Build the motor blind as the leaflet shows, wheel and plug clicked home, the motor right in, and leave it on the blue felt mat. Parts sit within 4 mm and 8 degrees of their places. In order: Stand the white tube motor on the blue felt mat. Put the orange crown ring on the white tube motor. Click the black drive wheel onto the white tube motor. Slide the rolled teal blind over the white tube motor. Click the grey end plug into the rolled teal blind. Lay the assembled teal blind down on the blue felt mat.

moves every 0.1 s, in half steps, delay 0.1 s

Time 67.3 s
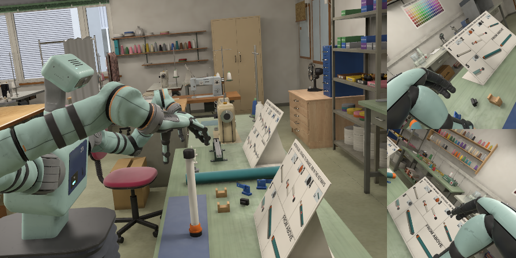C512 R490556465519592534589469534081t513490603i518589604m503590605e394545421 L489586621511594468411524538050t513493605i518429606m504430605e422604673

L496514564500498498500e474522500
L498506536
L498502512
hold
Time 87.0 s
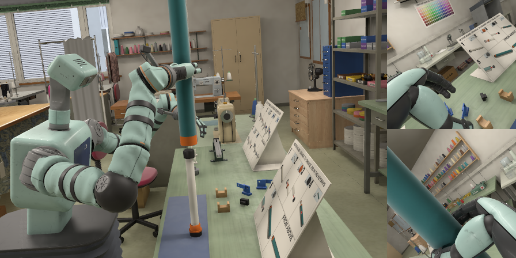C512 R490515540494500600600500506044t512509604i517565605m503566605e451572451 L494589632511589455409527531050t513493605i518429606m504429605e419607681

L543488372456498510500e550482484
L541488364452496512500e552478482
L533492360450498516500e552474480
L521496360450500516500e550470478
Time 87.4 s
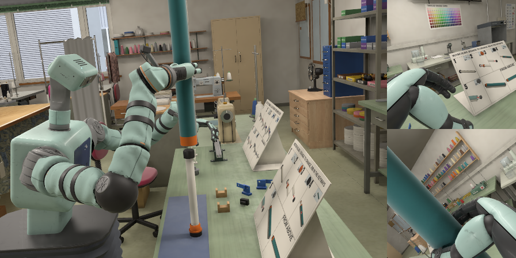C512 R490515540494500600600500506043t512509604i517565605m503566605e451572451 L504587602504571429406526520050t513493605i518429606m504429605e429602678

L509502368450502516500e548468478
L499508382452504518500e544464480
L489512400454506520500e540462482
L478516418458510520500e534460484
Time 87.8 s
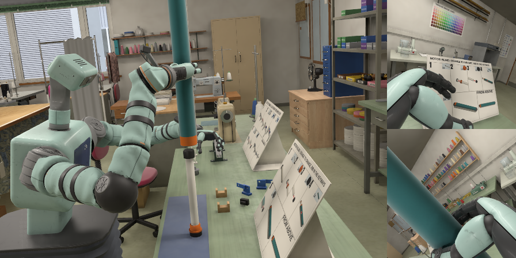C512 R490515540494500600600500506043t512509604i517565605m503566605e451572451 L505587574494542409403518515050t513493605i518429606m504429605e440594674

L472518438462512520500e530460484
L470518456466512520500e526462486
L468518470472514520500e520464490
L470516482478514518500e518466490
